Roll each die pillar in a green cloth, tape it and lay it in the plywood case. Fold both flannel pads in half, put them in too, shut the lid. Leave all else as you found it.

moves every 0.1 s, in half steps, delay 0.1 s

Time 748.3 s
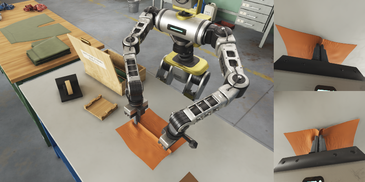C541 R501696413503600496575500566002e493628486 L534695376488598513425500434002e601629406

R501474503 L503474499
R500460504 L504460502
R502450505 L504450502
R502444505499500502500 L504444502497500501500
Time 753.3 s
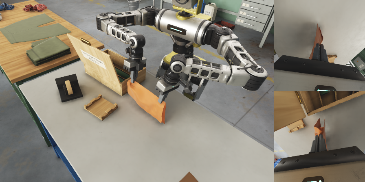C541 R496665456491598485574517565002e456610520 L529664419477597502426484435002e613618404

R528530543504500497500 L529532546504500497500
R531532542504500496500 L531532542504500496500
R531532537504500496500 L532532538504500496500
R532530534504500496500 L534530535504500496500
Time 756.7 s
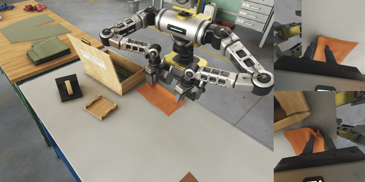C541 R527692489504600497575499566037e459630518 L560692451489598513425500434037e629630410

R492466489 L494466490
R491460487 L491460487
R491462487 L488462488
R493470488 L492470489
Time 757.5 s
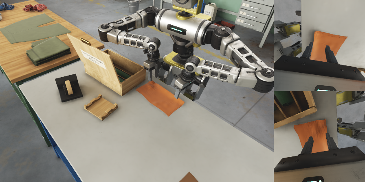C541 R525681485504600497575499566043e458624517 L558681448489598513425500434043e629624408

hold
hold
L498496481498502499500
L494492457497504496500
L493488432494506495503
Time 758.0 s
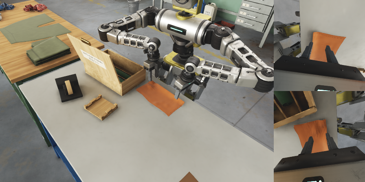C541 R525681485504600497575499566043e458624517 L557681445489599513424500435043e629624408

L493486416490510493504
L492486409490510493500
L492490407490510493500
L496496404488512492500
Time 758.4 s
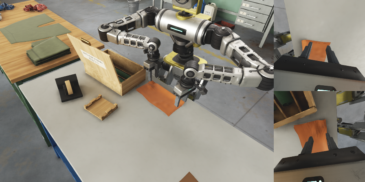C541 R525681485504600497575499566043e458624517 L556678427495600507420500440047e629621408

L496500404486512493503
L497504403486514493500
L497506398484514492500e483490494
L500506395484514492500
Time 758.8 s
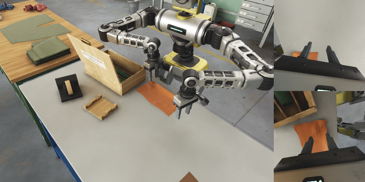C541 R525681485504600497575499566043e458624517 L555678406501600498415500448050e627620407

L500508395483514494500
L500510400484514492500
L500512400484514492504
L499512403485514495500
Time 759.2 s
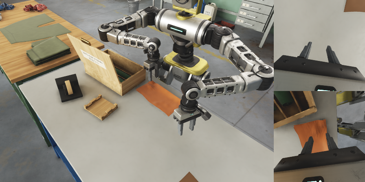C541 R525681485504600497575499566043e458624517 L555680384506599486410499457050e623619406

L499512408485514495500
L498514414484514492500
L495514420484514492500
L494514426487512496500
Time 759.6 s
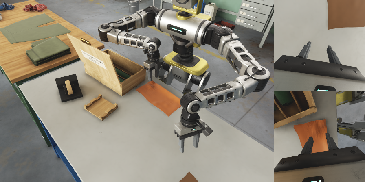C541 R525681485504600497575499566043e458624517 L555683364509596475406500467054e617620405

L493516432490508497500
L493518437490508497500
L494518439492508498500
L494518444492506498500
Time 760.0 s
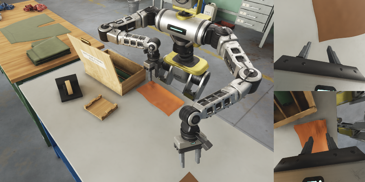C541 R525681485504600497575499566043e458624517 L553686349510594467404501474054e610622404

L493520447491506500500
L492524449491506500500
L494524454492506498500
L493518465494506499500
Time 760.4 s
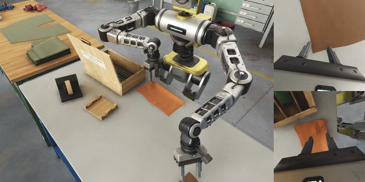C541 R525681485504600497575499566043e458624517 L552691338509592461402500478054e602625405

L494512477496504500500
L497506487
L499502497498500499500
L500500500
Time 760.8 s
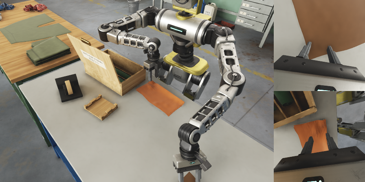C541 R525681485504600497575499566043e458624517 L551693333508591459402500480054e597627405

hold
hold
L498504499
L496506498
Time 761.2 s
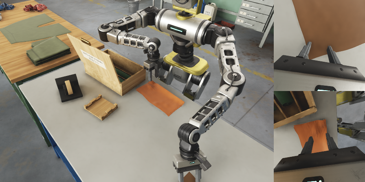C541 R525681485504600497575499566043e458624517 L551693333509591458402500480054e597627405

L495506497
L496504496
L499504497
L500502500
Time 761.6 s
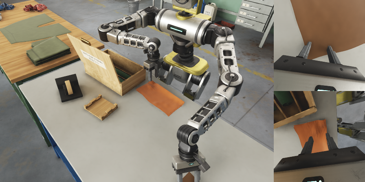C541 R525681485504600497575499566043e458624517 L550694333508591459402500480054e595627406

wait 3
L500502500
hold
L500504500
hold
L500504500
hold
L500506500
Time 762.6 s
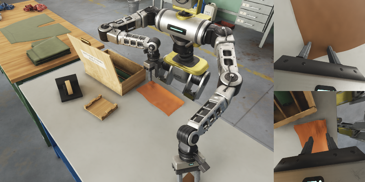C541 R525681485504600497575499566043e458624517 L550695333508591458402500480054e594628406

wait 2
L498506508
L494506521502500501500
L489506539504500500500
L484506555504500500500
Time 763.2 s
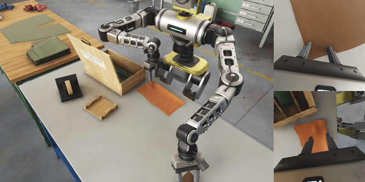C541 R525681485504600497575499566043e458624517 L550695335508591458402500480054e596627406

L481506564504500500500
L480506568506500501500
L479506570506500501500
L479504570506500501500
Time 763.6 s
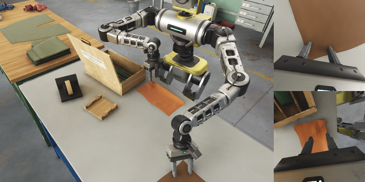C541 R525681485504600497575499566043e458624517 L546695347508592461402500480054e601627405

L481506569506500501500
L480506568
L479506570506500501500
L479506570
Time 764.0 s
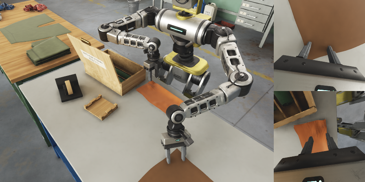C541 R525681485504600497575499566043e458624517 L542695361507593464402500480054e604626405

L478506567506500501500
L477506569506500501500
L477506569506500501500
L477506569506500501500
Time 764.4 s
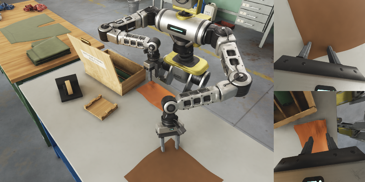C541 R525681485504600497575499566043e458624517 L537695376507594467402500480054e603627405

L477506569506500501500
L476506571506500501500
L476506571506500501500
L477506569506500501500
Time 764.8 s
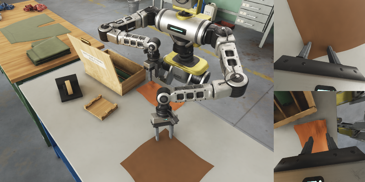C541 R525681485504600497575499566043e458624517 L533695388506595470402500480054e599628405

L477506569506500501500
L477506569506500501500
L475506568506500501500
L475506568506502501500
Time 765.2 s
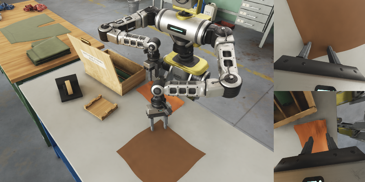C541 R525681485504600497575499566043e458624517 L527695404505596474402500480054e594630406

L477506569506500501500
L476506571506500501500
L479506561506500501500
L483504547
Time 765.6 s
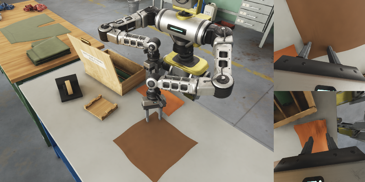C541 R525681485504600497575499566043e458624517 L522695416505597477402500480054e587632408

L489504532504500500500
hold
hold
hold
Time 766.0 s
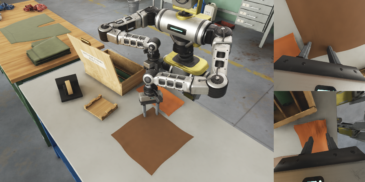C541 R525681485504600497575499566043e458624517 L519695425504598480402500480054e583633410

R496498496 L500500500
R491494491 L500494500
R487492482 L503486499
R485490472497500501500 L504480497500500500497
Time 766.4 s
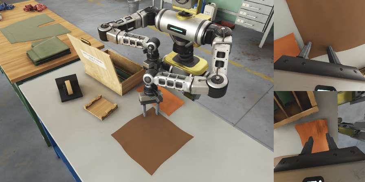C541 R524680484504600497575499566043e457623518 L519694425504598480402500480054e584633410

R482490464 L505480489505494503500
R480494459 L507482477509486504500
R477498451 L511484459511482505500
R475500443 L517484444513482504500
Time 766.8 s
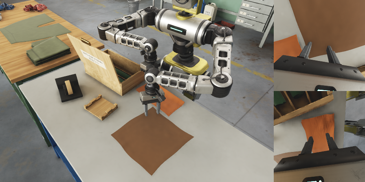C541 R520679476504600496575500566043e457622518 L521690422503599485404499474051e587631408

R473500429 L520484432513484504500
R472500417e517492470 L520486427513484504496
R471500410e523490462 L519490429512482504500
R472500408 L520492432511482505500
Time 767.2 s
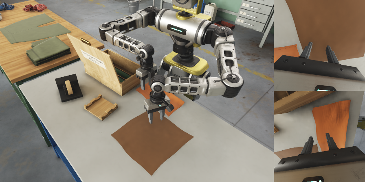C541 R514679462504600496575500566043e460621513 L524687409502600494407499463047e595629406

R474500409 L519496440511486505500
R476500412 L517498448509486504500
R477502420 L514502453507486504500
R480504428 L514502453506488505497
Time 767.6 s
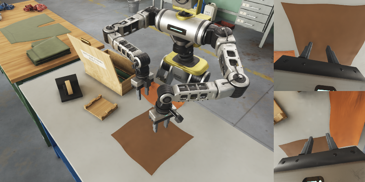C541 R508679440504600497575499566043e466620504 L529686394498600502413500451047e600628405

R484510434 L513502455506488505500
R485516437 L512504457506488505500
R485522439 L512506457506488505500
R486526442 L513508460506488505500
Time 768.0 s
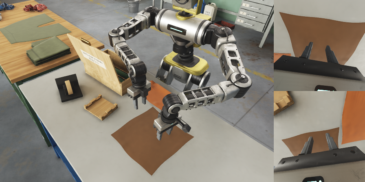C541 R504681426504600497575499566043e475622496 L531687385494600507418499443044e602628405

R489532445 L512508461507488504500
R490534448 L511510465507488504500
R493528461 L507510472506490505500
R495520473 L507508481504492504500
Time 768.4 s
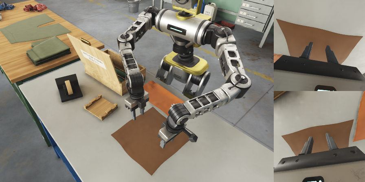C541 R502688415504600497575499566043e487625488 L534689377490599512423500436044e602629405

R498510486 L504504491
hold
hold
hold
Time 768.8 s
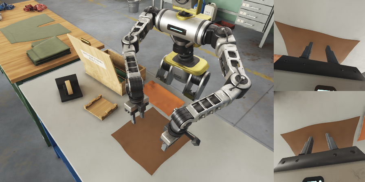C541 R502690412504600496575499566043e493626485 L535690375488598513425500434044e602630406

R498504499499500502500 L500504500
R498508499 L498508499
R498512499 L498512499
R498516499 L500514500
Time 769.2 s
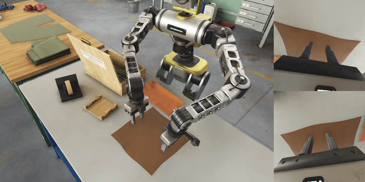C541 R501691412503600496575500566043e493626485 L534691375488598513425500434044e602630406

R499518497 L501516498
R499516497 L501516498499500497500
R499512497 L498514499
R498510499 L497510501
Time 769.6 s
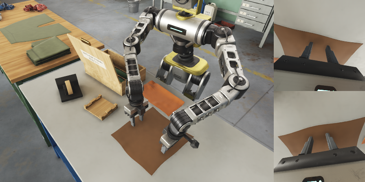C541 R501694412503600496575500566043e494628485 L535694374489599513425500434044e601631406

L500504500
hold
hold
R500502500 L500500500
R500504500 L500502500
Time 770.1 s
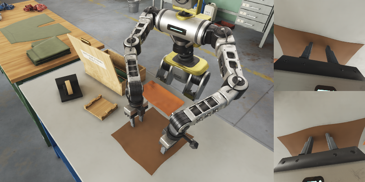C541 R501695412503600496575500566043e495629485 L534695375489599513425500434044e601632406

R501506498 L500504500
R501508498500502500497 L500504500
L500504500
L500504500500500500497
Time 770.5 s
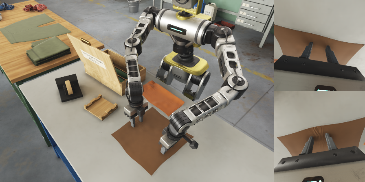C541 R501696411503600496575500566040e496629485 L534695375489599513425500434044e600632406

L500504500500500500508
hold
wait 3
R500508500499500502495 L500506500500500500495
hold
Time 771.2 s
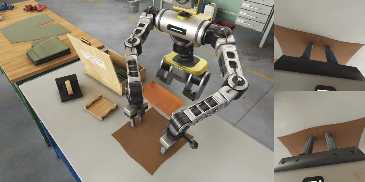C541 R501696412503600496575500566040e496629485 L534695375489599512425500434042e601632406

R498506499
hold
R498508499500500500496 L500506500502500501495
hold
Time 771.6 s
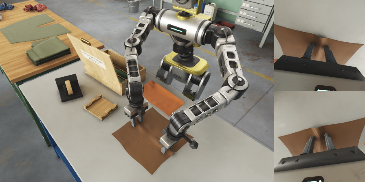C541 R501696412503600496575501566031e496629485 L534695375489599512425500434032e601632406

hold
hold
hold
hold
L500508500
hold
L500506500
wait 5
L500508500
hold
L500506500
hold
hold
hold
hold
L500508500
hold
L500506500
hold
hold
L500508500
hold
L500506500
hold
R498510499
R498508499
L500508500
hold
hold
L500506500
hold
hold
hold
L500508500
hold
L500506500
hold
hold
L500508500
hold
L500506500
hold
hold
L500508500
R498508499498500499495 L500508500501500498496
L500506500
hold
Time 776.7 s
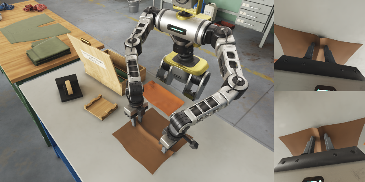C541 R501696412503600496575500566026e496629485 L534695375489599513425500434028e600632406

hold
L500508500
hold
hold
L500506500
hold
L500508500
hold
hold
L500506500
hold
L500508500
hold
hold
L500506500
hold
hold
L500508500
hold
hold
hold
L500506500
hold
hold
L500508500
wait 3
L500506500
hold
L500508500
hold
hold
L500506500
hold
L500508500
hold
hold
L500506500
hold
L500508500
hold
hold
L500506500
hold
L500508500
hold
R498508499499500502495 L500506500500500500495
hold
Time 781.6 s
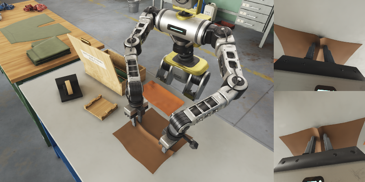C541 R501696412503600495575500566026e496629485 L534695375489599513425500434028e600632406

L500508500
R498508499500500500500
R498508499500500500496 L500508500500500500495
hold
hold
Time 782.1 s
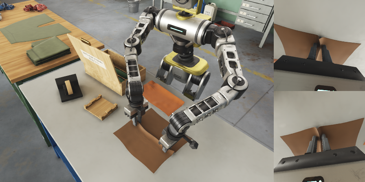C541 R501696412503600495575501566018e496629485 L534695375489599512425500434018e601632406

hold
R498508499500500500495 L500506500501502498495
hold
L500506500500500500500
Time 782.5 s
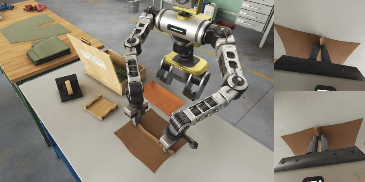C541 R501696412503600496575500566013e496629485 L534695375489599512424500434013e600632406

hold
R498508499500500500496 L500508500502500501496
hold
hold
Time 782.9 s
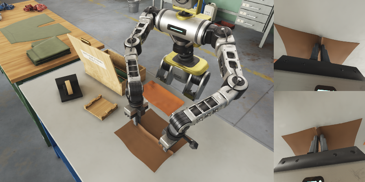C541 R501696412503600496575500566008e496629485 L534695375488599512425500434009e600632406

hold
R498508499500500500497 L502506501501500498497
hold
R498510499500500500505 L500508500500500500504
R498508499
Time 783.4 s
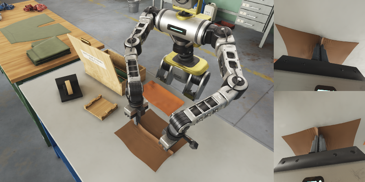C541 R501696411504600496575500566002e496629485 L534695375489599513425500434003e600632406

R500508500500500500495 L500508500500500500495
hold
hold
hold
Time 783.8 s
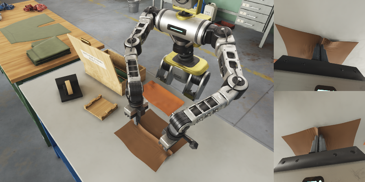C541 R501696411503600495575501566002e496629485 L534695375488599512425499434002e601632406

L502506501
hold
hold
L502508501
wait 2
R500502500 L501502498
R500492500 L501492498
R502478501 L501478498501498498500
R502464501502500501500 L501464498501498498500
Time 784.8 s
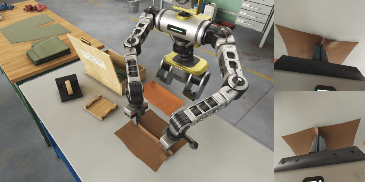C541 R501695411503600496575500566002e495629485 L534695374489599513424500434002e601632406

R502456501 L500454500
R502450501499502502500 L500450500
R499444502 L499444502499500502500
R496438503499500502500 L498438504498500504500
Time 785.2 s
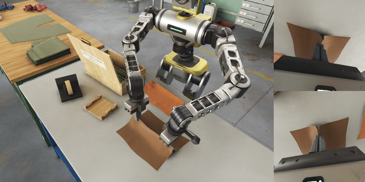C541 R501686412502600496575501566002e492624485 L534686374489599513425500434002e601628405

R498438504498498504500 L499438502498500504500
R498440504496500503500 L499440502498500504500
R496442504496500504500e480466508 L496440504496500504500
R497442505495500506500e480462508 L497442505495500506500
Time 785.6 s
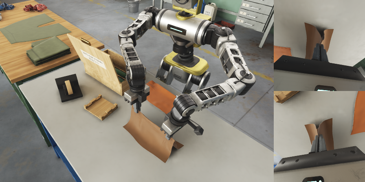C541 R501674412501600494575503566002e488618487 L534674375487598512425498434002e604623404

R501454507494500508500 L499454506494500508500
R502472510495500506500 L503474513494500508500
R506494519495500506500 L508494520495500506500
R514512527495500506500 L514512527495500506500
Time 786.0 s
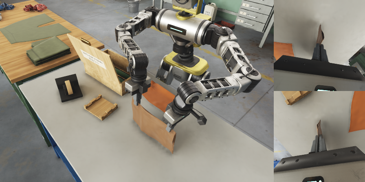C541 R501663414495599489575510566002e484612489 L534663377481598507425490434002e608620404

R518522531495500506500 L518522531495500506500
R521526535496500504500 L522528533495500506500
R523530534496500503500 L522530533
R522534533499500502500 L522532533
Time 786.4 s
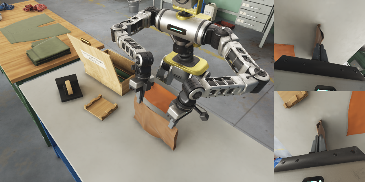C541 R504666420491598485574517565002e478614493 L538667383477597503426484435002e618622405

R522536533 L522536531
R522538531 L522538531
R523538529e491512509 L523538529
R523538529501500498500 L522538529501500498500
